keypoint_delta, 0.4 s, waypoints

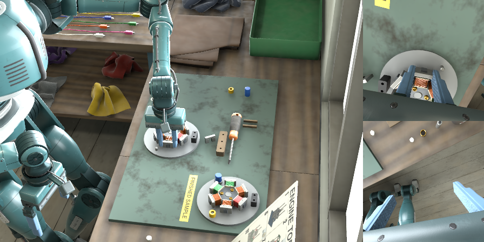R -362 1094 912, 0 100 0, -38 0 -93, 110. L -103 1255 1299, 1 100 -1, -98 1 18, 31. Base. Camera 1301, -3 67 74, 100 5 0

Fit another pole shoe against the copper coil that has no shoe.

R500500500 L500501500485500503515500497 B500500500
